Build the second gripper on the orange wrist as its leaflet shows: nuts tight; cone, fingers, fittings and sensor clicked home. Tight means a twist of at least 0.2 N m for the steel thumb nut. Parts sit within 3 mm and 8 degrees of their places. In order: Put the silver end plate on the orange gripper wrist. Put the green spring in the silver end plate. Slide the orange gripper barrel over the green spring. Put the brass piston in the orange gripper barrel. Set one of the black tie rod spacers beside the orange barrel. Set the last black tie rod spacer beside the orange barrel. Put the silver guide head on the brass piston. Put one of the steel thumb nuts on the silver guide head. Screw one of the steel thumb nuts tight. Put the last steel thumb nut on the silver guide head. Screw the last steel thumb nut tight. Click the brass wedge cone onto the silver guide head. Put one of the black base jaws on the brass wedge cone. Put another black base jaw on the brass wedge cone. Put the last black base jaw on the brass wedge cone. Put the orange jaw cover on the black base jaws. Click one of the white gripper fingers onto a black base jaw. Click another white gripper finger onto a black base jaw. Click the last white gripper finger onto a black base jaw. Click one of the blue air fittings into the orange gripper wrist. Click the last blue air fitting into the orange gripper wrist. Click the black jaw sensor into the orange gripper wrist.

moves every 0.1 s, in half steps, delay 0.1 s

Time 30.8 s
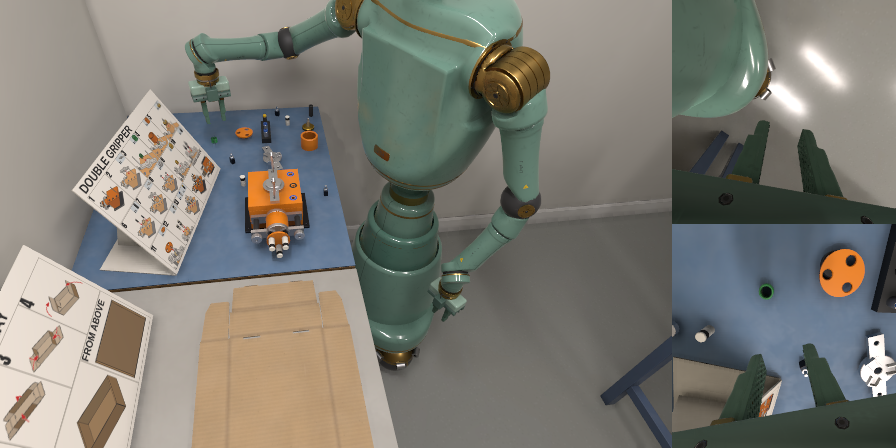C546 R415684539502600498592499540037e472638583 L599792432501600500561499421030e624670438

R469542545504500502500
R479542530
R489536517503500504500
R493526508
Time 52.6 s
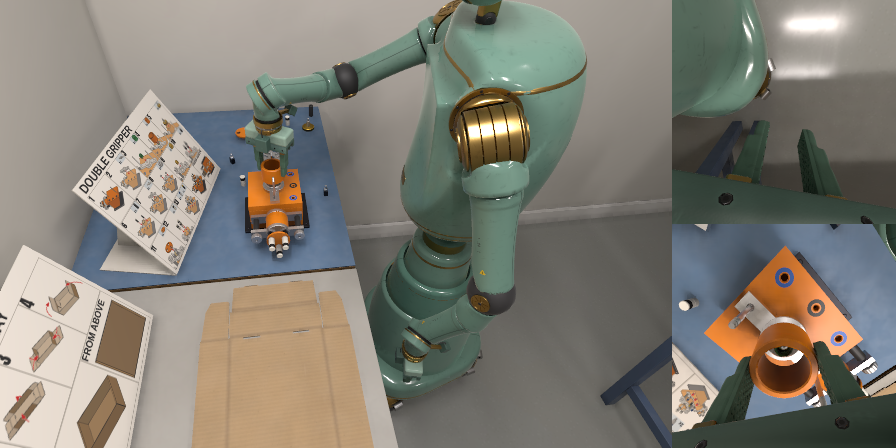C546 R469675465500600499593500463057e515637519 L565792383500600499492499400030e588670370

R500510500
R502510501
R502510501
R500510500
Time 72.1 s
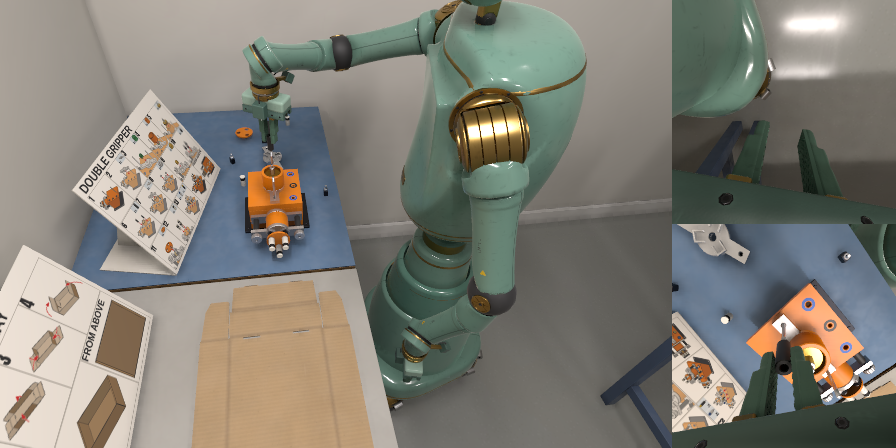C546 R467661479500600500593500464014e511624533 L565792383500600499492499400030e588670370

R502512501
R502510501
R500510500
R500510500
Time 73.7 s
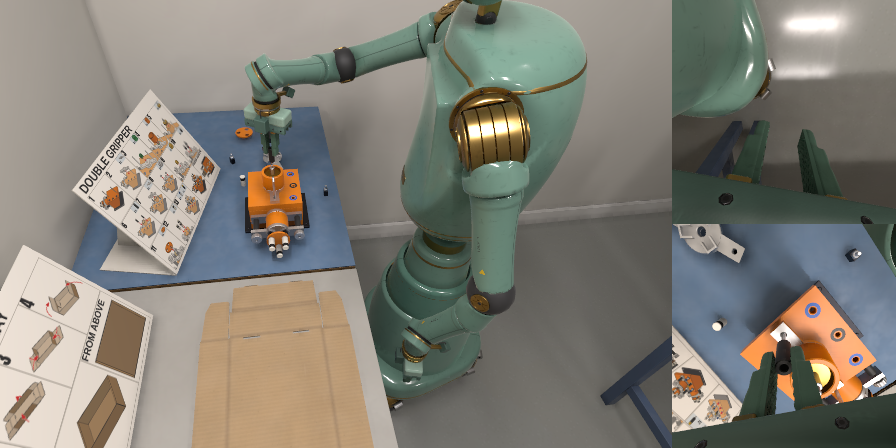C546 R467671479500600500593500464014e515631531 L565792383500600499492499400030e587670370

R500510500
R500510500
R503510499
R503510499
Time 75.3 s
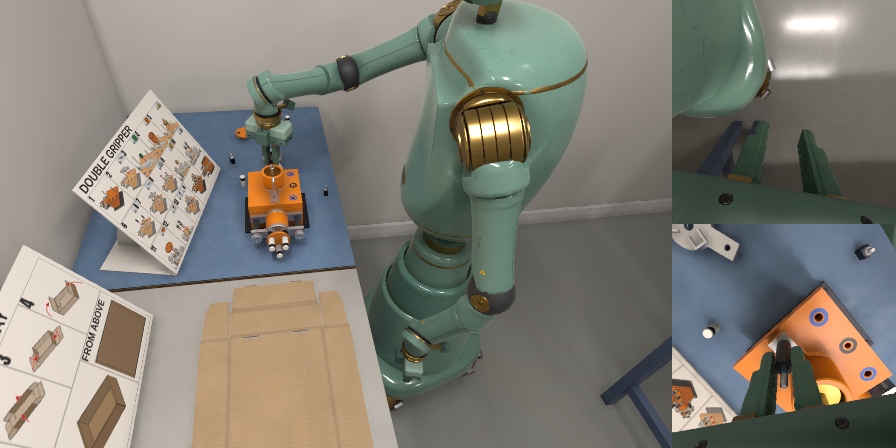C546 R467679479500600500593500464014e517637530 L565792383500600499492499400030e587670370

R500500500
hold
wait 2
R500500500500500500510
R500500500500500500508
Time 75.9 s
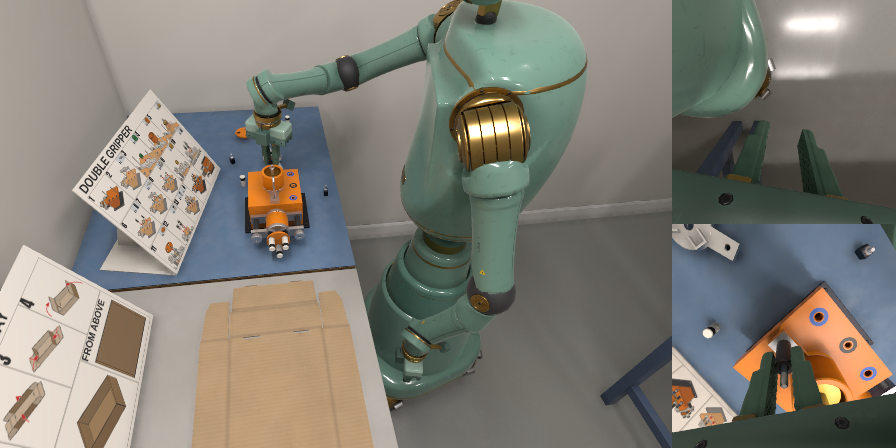C546 R467679479500600500593500464014e517636530 L565792383500600499492499400030e587670370

hold
hold
R500494500
R502480501
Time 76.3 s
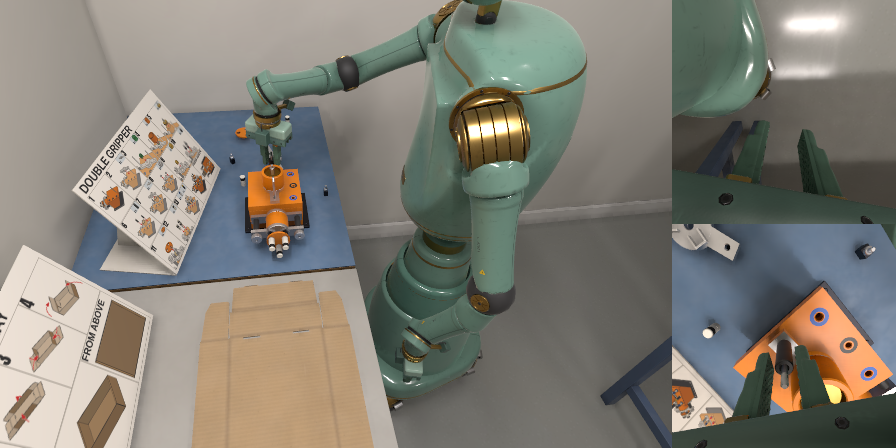C546 R467679479500600500593500464022e517637530 L565792383500600499492499400030e587670370

R502464501
R502452501
R503450499
R500458500
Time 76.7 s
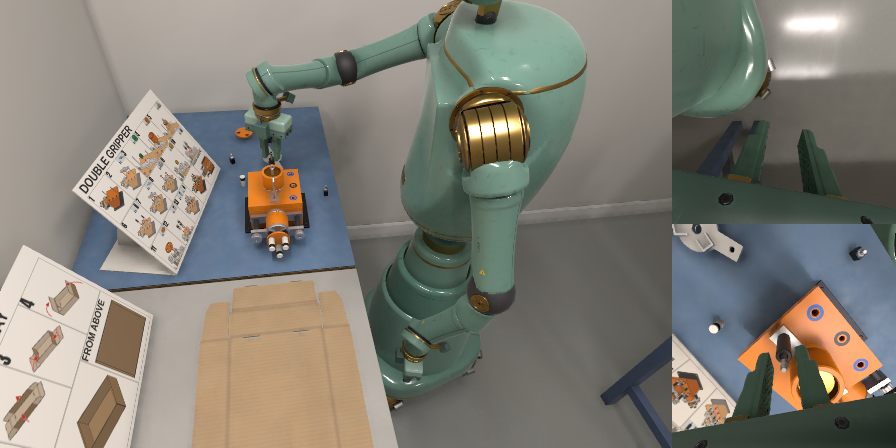C546 R467673479500600500593500464022e515632531 L565792383500600499492499400030e587670370

R500470500
R500484500
hold
hold
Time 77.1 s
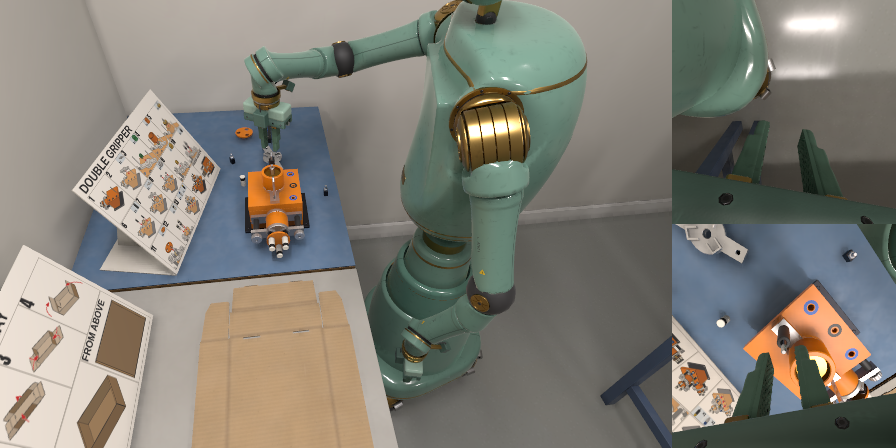C546 R467666479500600500593500464022e513628532 L565792383500600499492499400030e587670370

hold
B500497505
B501490517
B502480533
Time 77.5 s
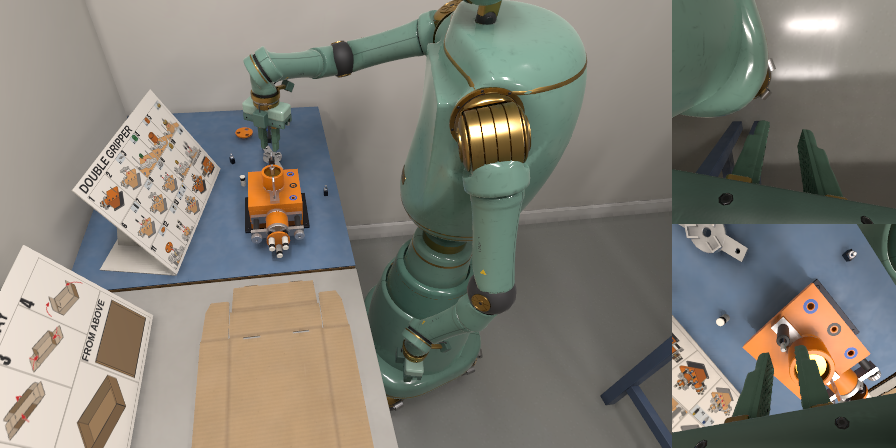C546 R467666478500600500594500465022e513627532 L566793383500600500493500400030e588670371

B502471548
B503465560
B504462565
B504460567
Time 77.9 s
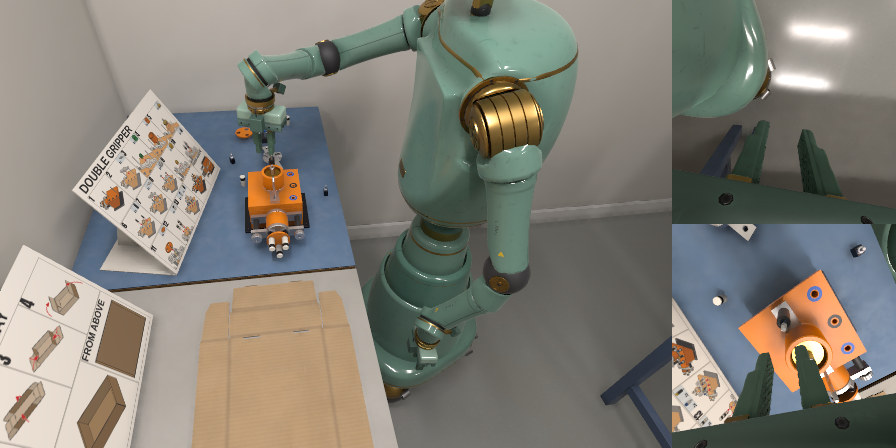C546 R464666472500600500598500480022e502627533 L576792394500600499508499400030e599670383

B504462565
B504467555
B502474543
B501484528
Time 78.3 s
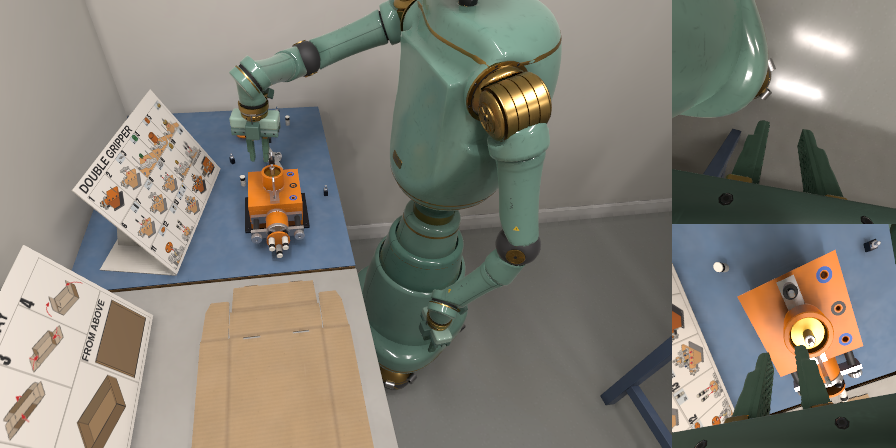C546 R462666465500600500600500497022e488627531 L586792407500600499526499403030e611670401

B501492513
B503491512
B507482525
B511471540
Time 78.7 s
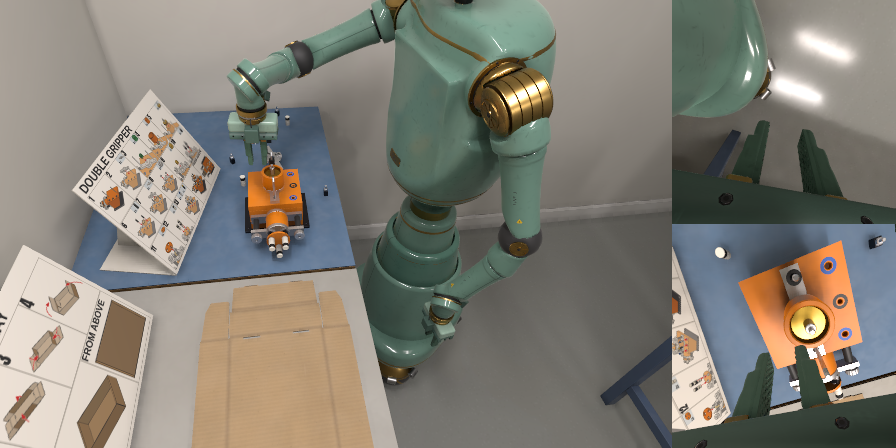C546 R461666462500600500600500503022e482627530 L588793412500600500531500405030e613670408

B515461554
B518455563
R500500500 B519452567
B519452566
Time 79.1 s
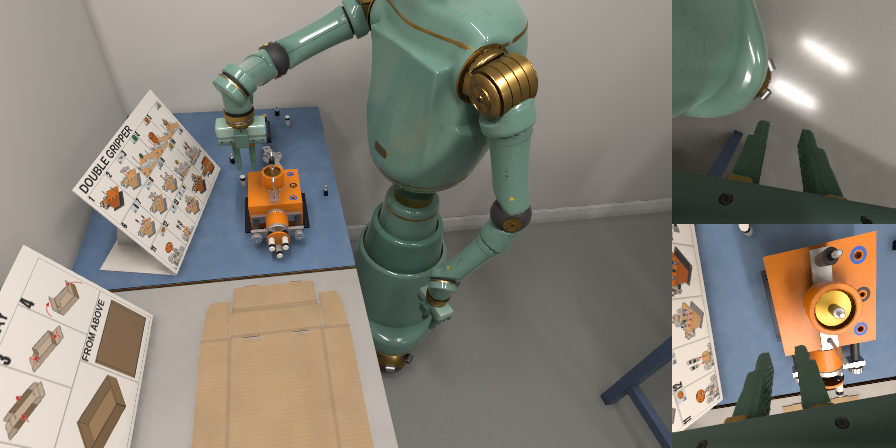C546 R454666456500600500598500520022e466627526 L588792428500600500547500412030e614670426

B517457560
B513465549
B509475534
B505487518
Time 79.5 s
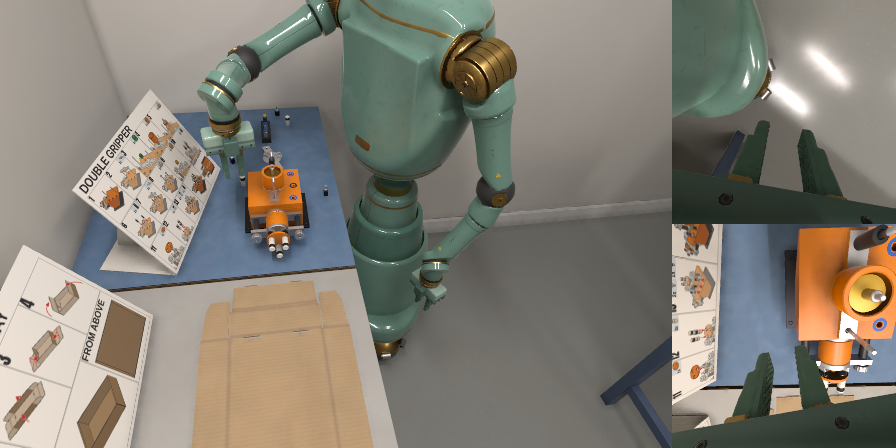C546 R448666449501600500593500536022e448627520 L585792443501600500561499421030e611670448

hold
hold
hold
hold
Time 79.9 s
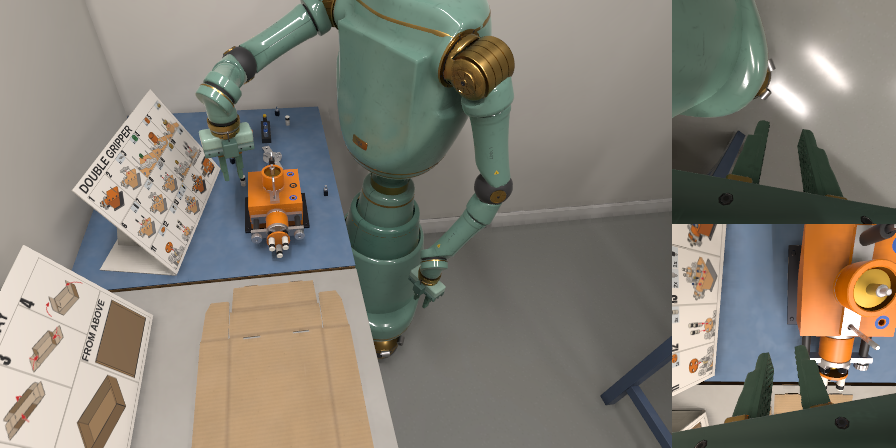C546 R448666448500600500593500538022e445628518 L585792445500600500562500422030e610670451

hold
hold
R490494518498506499500
R477486538498514499500
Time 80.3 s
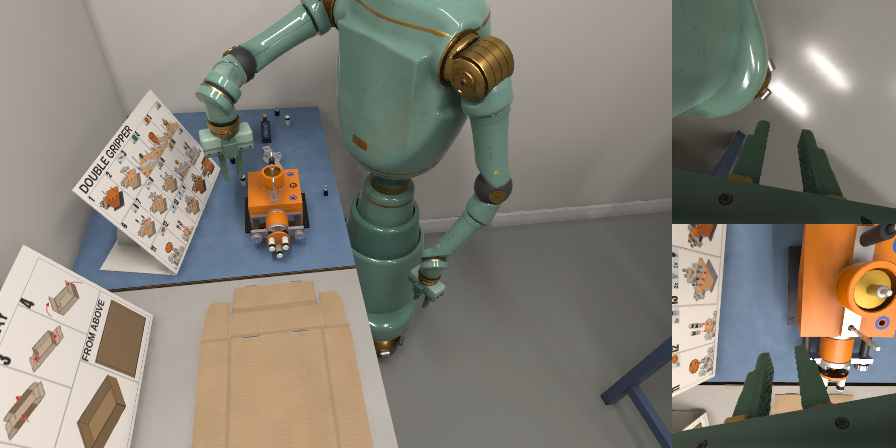C546 R448666448500600500593500537022e445628518 L585792445500600500562500422030e610670451

R464480558496522500500
R456476569494530499503
R446472582492540498500e468488592
R441468593492548498500e473484604
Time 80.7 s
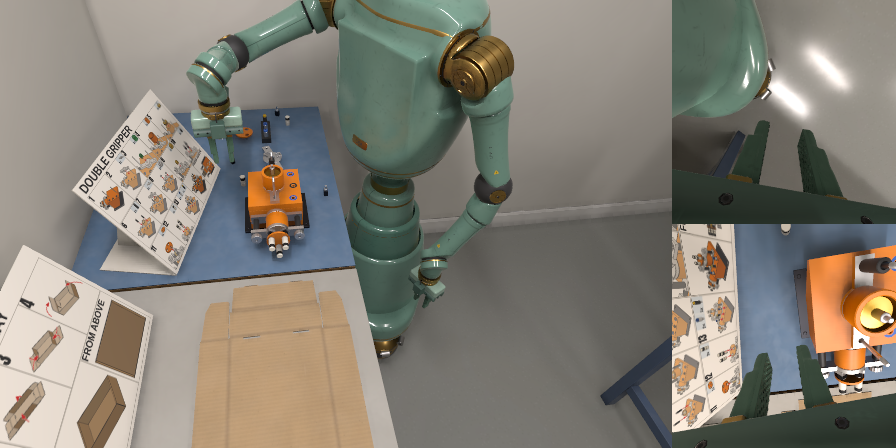C546 R440661461500600496598500519025e438625531 L585792445500600500562500422030e610670451

R439468596492552498500e479480607
R438468594491554500503
R438470589490556501500
R440470586490556501500
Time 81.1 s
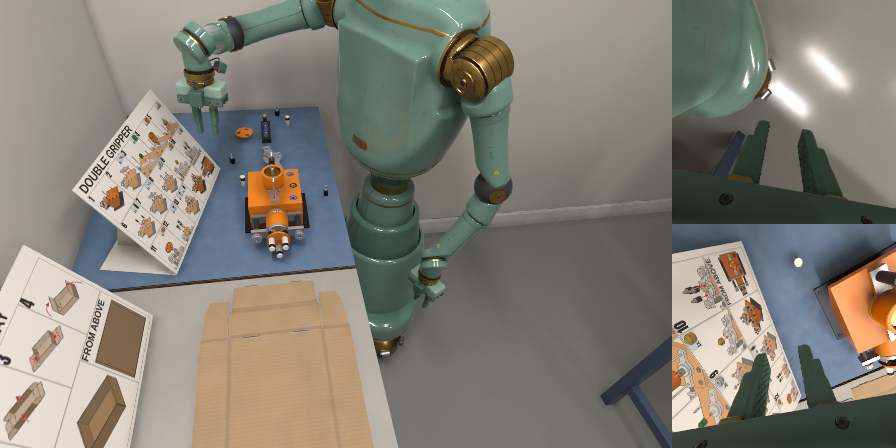C546 R426655481497599489598500480028e434621554 L585792445501600500562499422030e610670451

R438472580492554502500
R436472577491554504503e511478572
R433470573491554504500e513480564
R430470571493554505500
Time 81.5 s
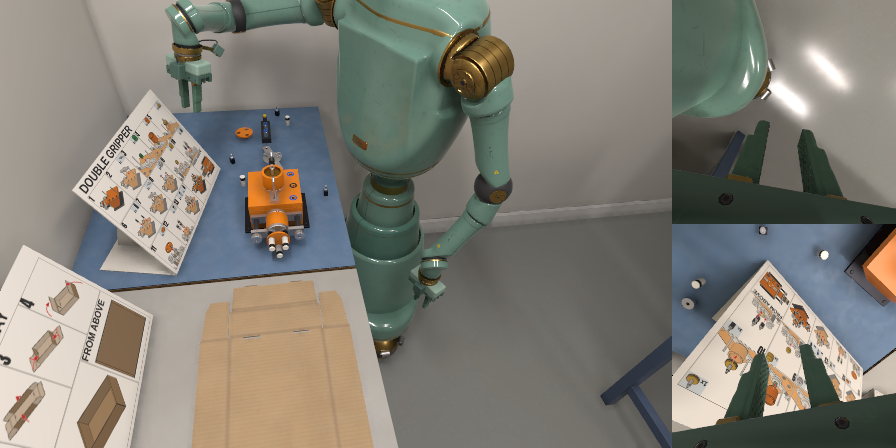C546 R413649498489598484581499442031e435616573 L585792445501600500562499422030e610670451

R426472569493554508500
R423472567495554509500
R419470565495554509500
R414468567495556509500
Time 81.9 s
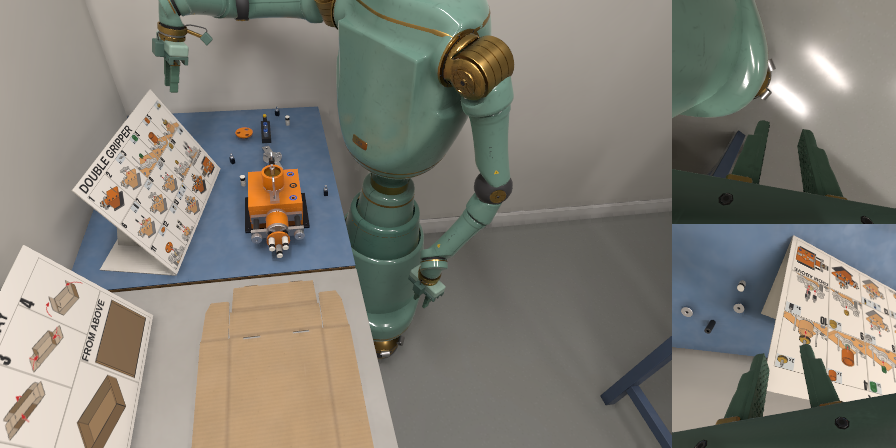C546 R396642513478596486551499414031e438611583 L585792445500600500562499422030e610670451

R407466570497556510500
R402466572499554511500
R399466573499550511500
R399470573499546511500
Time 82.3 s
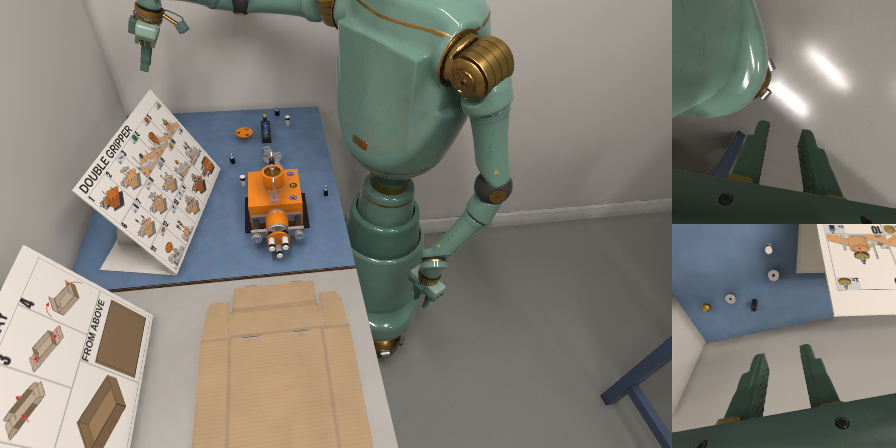C546 R375635529467594495512499401031e438607584 L585792445501600500562499422030e610670451

R409498567500536509500
R427536556502522505500
R458580532503510504500
R485614508
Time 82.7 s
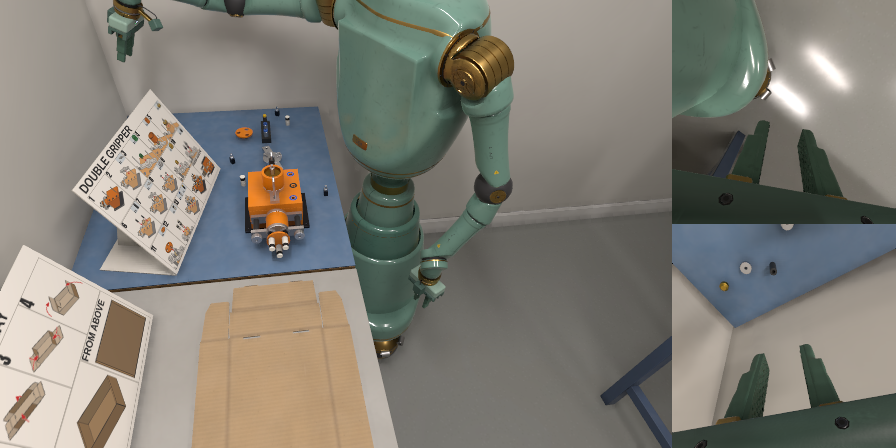C546 R357638542464593503489499401031e435607579 L585792445501600500562499422030e610670451

R498628499
R502630496
R502624496
R502614496
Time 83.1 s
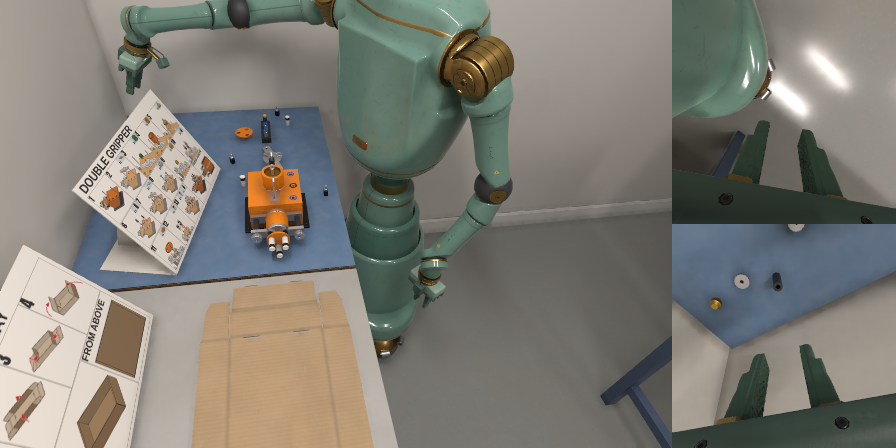C546 R356665543463593504488499401031e437616580 L585792445501600500562499422030e610670451

R502602496
R502590496
R502574496
R503560495
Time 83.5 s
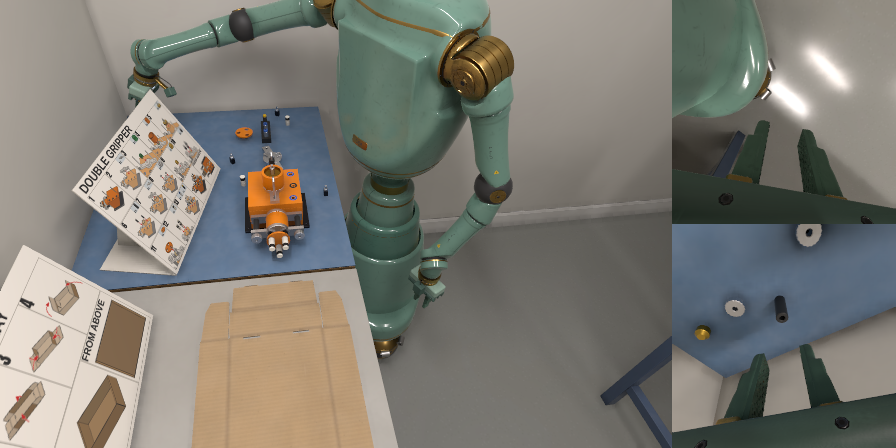C546 R356686543463593504488499401031e439624577 L585792445501600500562499422030e610670451

R502548496
R501534498
R503518499
hold
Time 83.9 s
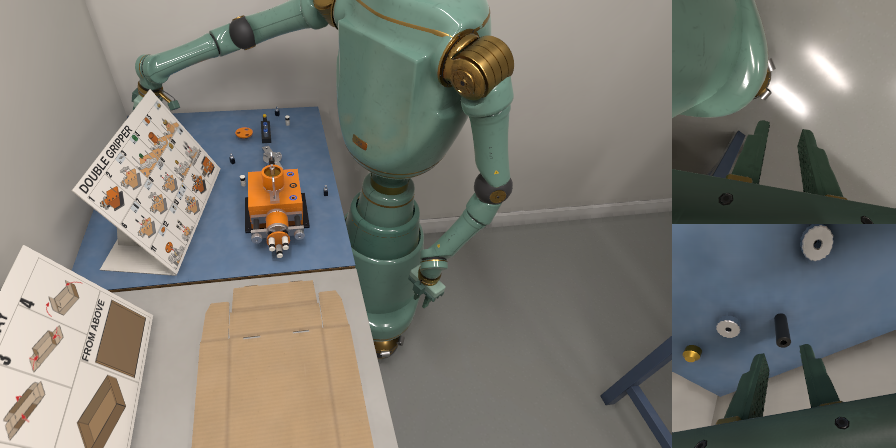C546 R357695542463593504488499401031e439628573 L585792445501600500562499422030e610670451

hold
hold
R496522498
R495542497
R497542496
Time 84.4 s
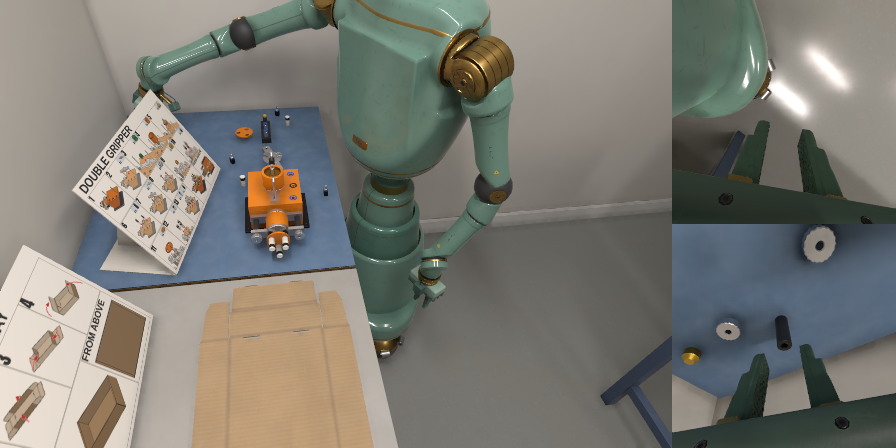C546 R356697543462593504489499401031e440629572 L585792445500600500562499422030e610670451

R501530498
R502518501
R500508500500502500500
hold
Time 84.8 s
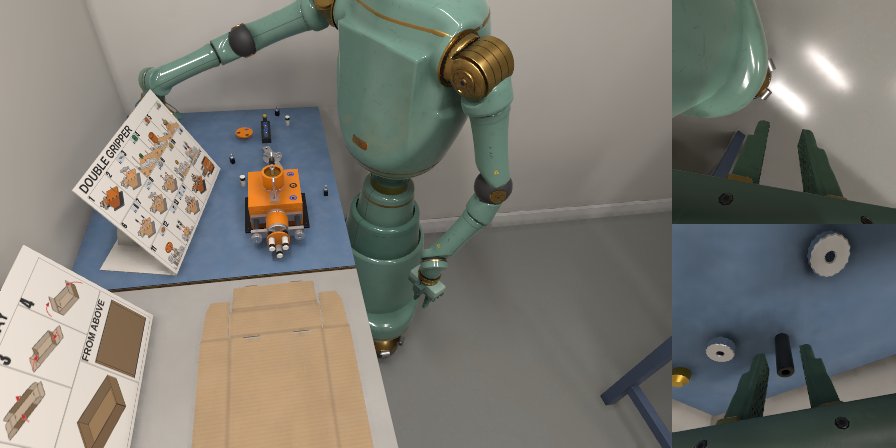C546 R356704542463593504489499401031e440632568 L585792445501600500562499422030e610670451

hold
hold
R500498500500500500468
hold
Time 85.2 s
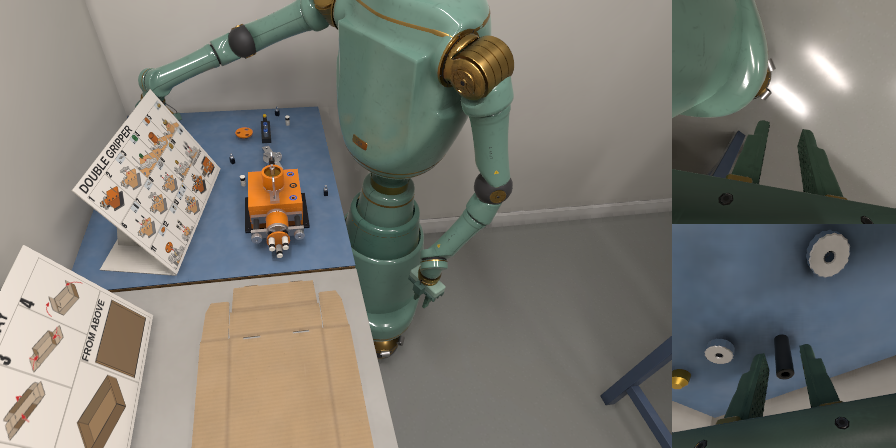C546 R356705542463593504488500401031e440632567 L585792445501600500562499422030e610670451

hold
hold
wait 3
Re507514495
Re512524491
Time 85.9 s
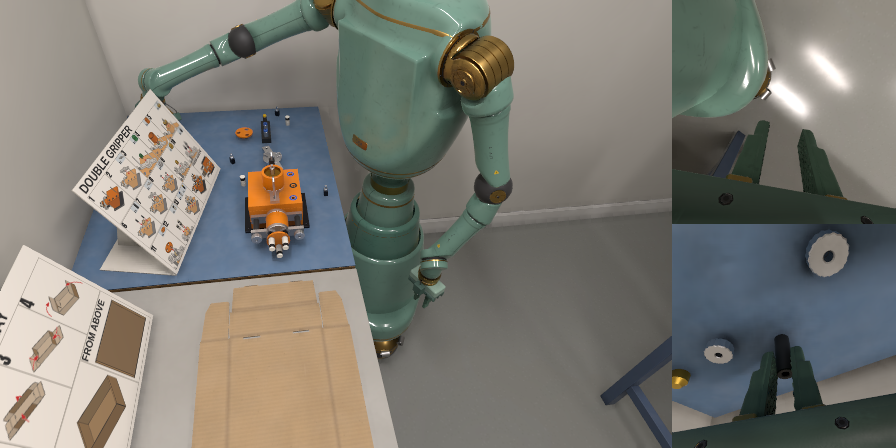C546 R356704542463593504488500401014e440632567 L585792445501600500562499422030e610670451

Re511524488
Re511524488
Re510524485
Re511524483
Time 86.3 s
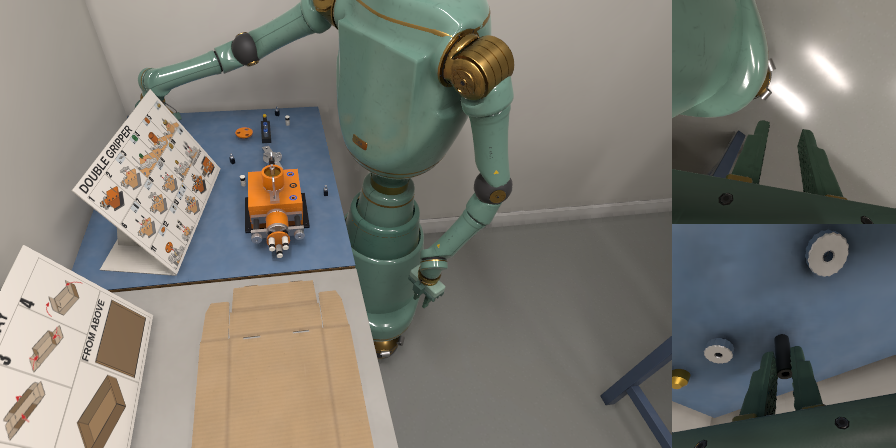C546 R356705542463593504488499401014e442637565 L585792445500600500562499422030e610670451

Re510522481
Re511520479
hold
R502500501
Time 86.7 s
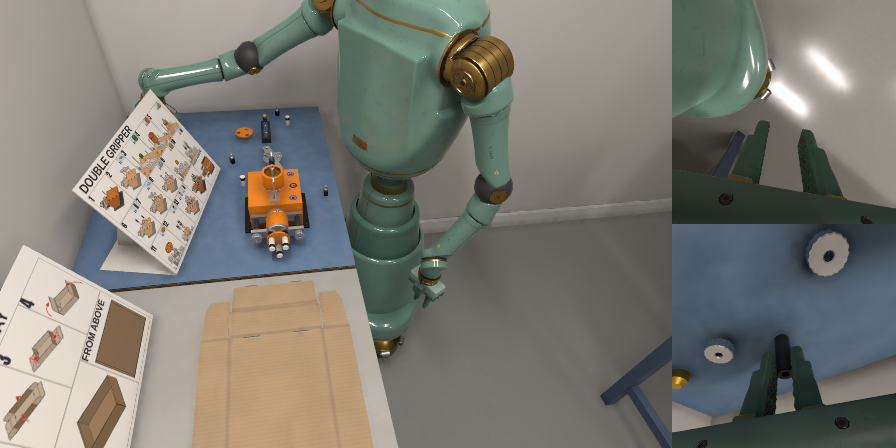C546 R356704542463593504488499401014e444641561 L585792445501600500562499422030e610670451

hold
hold
hold
R500478500
R504456500
